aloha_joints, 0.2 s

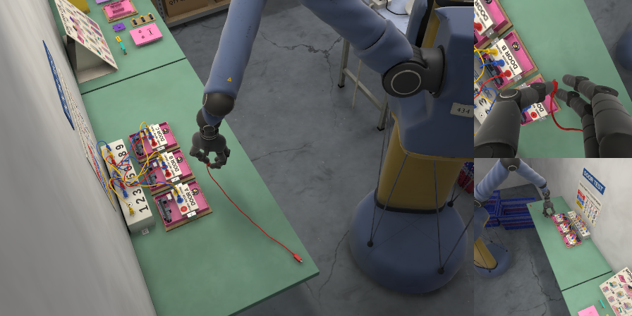R joints 9 136 -55 117 -46 17 10, 261 -856 142, -15 -16 -98, 1 99 -16, 8, tips 0 -10 172, 15 27 178, -15 15 177. Torso joints 607. Base. Camera 1211 -521 1375, -61 -15 -78, -14 99 -8
[0.150, 2.367, -0.957, 2.046, -0.803, 0.290, 0.180, 0.05, 0.000, -0.010, 0.172, 0.015, 0.027, 0.178, -0.015, 0.015, 0.177, 0.607, 0.000, 0.000, 0.000]

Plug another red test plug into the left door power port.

[0.302, 2.353, -1.031, 2.050, -0.715, 0.221, 0.327, 0.00, 0.000, 0.002, 0.166, 0.015, 0.027, 0.178, -0.015, -0.004, 0.168, 0.607, 0.000, 0.000, 0.000]
